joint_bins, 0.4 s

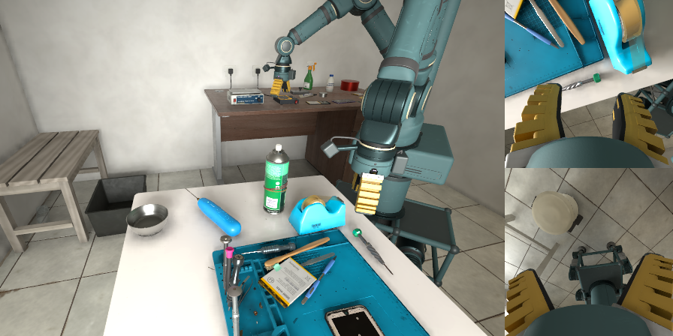R joints -29 41 -6 96 -18 53 36, 536 15 169, 0 0 -100, 0 -100 0, 87. L joints 82 7 -4 117 -2 36 -70, 90 605 118, 0 0 -100, 24 -97 0, 57. Torso joints 13. Camera 75 1119 415, 42 -78 -46, -87 -48 3

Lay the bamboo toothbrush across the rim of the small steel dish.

128 128 128 128 128 128 128 254 113 142 122 108 127 133 193 52 128
